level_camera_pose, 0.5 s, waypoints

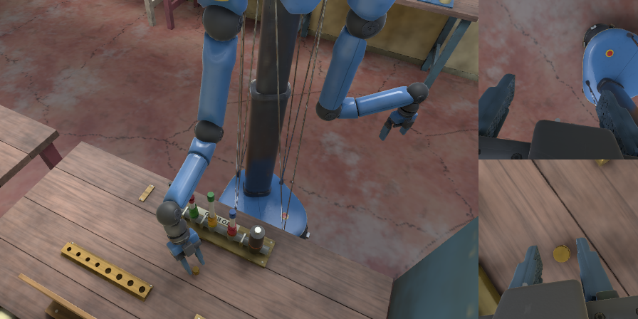R -115 1072 387, 32 86 -39, -78 0 -63, 41. L 682 993 929, 0 100 0, -94 0 -33, 94. Base. Camera 1135, 3 79 62, 100 -3 0
R471768347532586461422500437041 L671748482500600500406500467094 B500500500

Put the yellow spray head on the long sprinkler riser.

R471778347 L670748482
